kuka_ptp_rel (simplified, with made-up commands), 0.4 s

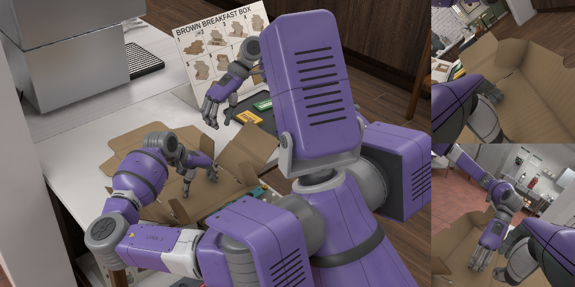R joints 106 36 -46 80 108 -92 -41, 537 -107 1027, -8 16 -98, 4 99 16, 24, tips 15 27 124, 21 66 125, 4 67 125, -12 67 122. L joints 100 33 -69 97 91 -67 -31, 500 0 876, 1 -1 -100, -3 100 -1, 86, tips 14 5 124, 21 -98 126, 4 -96 124, -13 -98 122. Torso joints 354. Base. Camera -320 569 1783, 63 -48 -60, -62 -79 -2

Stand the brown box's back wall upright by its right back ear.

R: PTP_REL {A1 1.79, A2 -10.03, A3 -6.55, A4 -23.20, A5 -7.61, A6 -1.55, A7 -14.09}
R: GRIP(20.0)
R: SET_thumb({thumb_x -0.1, thumb_y 2.5, thumb_z -0.5})
R: SET_middle({middle_x 0.0, middle_y -1.0, middle_z -0.4})
R: SET_ring({ring_x 0.0, ring_y -2.4, ring_z -0.1})
L: PTP_REL {A1 0.14, A2 -0.02, A3 0.03, A4 0.09, A5 0.00, A6 -0.08, A7 0.15}
L: GRIP(87.0)
SET_torso({t1 -0.9})
